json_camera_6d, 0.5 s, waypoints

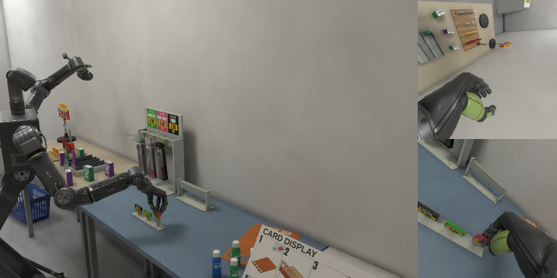R -237 323 1827, 2 97 26, 75 -19 63, 3, tips 15 36 125, 21 53 126, 4 54 125, -12 53 122, -28 49 109. L -747 -434 2500, 32 -38 87, 47 -73 -50, 28, tips 15 -25 124, 21 -68 125, 4 -68 125, -13 -69 121, -27 -70 110. Base. Camera 863, -1 -97 -26
{"right": {"position": [-0.237, 0.323, 1.827], "rotation": [-0.661, -0.180, 0.729, 0.750, -0.186, 0.634], "gripper": 0.003, "thumb": [0.015, 0.036, 0.125], "index": [0.021, 0.053, 0.126], "middle": [0.004, 0.054, 0.125], "ring": [-0.012, 0.053, 0.122], "little": [-0.028, 0.049, 0.109]}, "left": {"position": [-0.747, -0.434, 2.500], "rotation": [-0.821, -0.568, 0.053, 0.472, -0.727, -0.498], "gripper": 0.028, "thumb": [0.015, -0.025, 0.124], "index": [0.021, -0.068, 0.125], "middle": [0.004, -0.068, 0.125], "ring": [-0.013, -0.069, 0.121], "little": [-0.027, -0.070, 0.110]}, "base": [0.000, 0.000, 0.000]}

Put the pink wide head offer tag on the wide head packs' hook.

{"right": {"position": [-0.271, 0.168, 1.932], "rotation": [-0.715, -0.227, 0.662, 0.699, -0.212, 0.683], "gripper": 0.000, "thumb": [0.016, 0.050, 0.120], "index": [0.020, 0.043, 0.123], "middle": [0.004, 0.052, 0.124], "ring": [-0.012, 0.051, 0.121], "little": [-0.028, 0.049, 0.109]}, "left": {"position": [-0.747, -0.434, 2.501], "rotation": [-0.821, -0.568, 0.053, 0.471, -0.728, -0.498], "gripper": 0.028, "thumb": [0.015, -0.025, 0.124], "index": [0.021, -0.069, 0.125], "middle": [0.004, -0.068, 0.125], "ring": [-0.013, -0.069, 0.121], "little": [-0.027, -0.071, 0.110]}, "base": [0.000, 0.000, 0.000]}
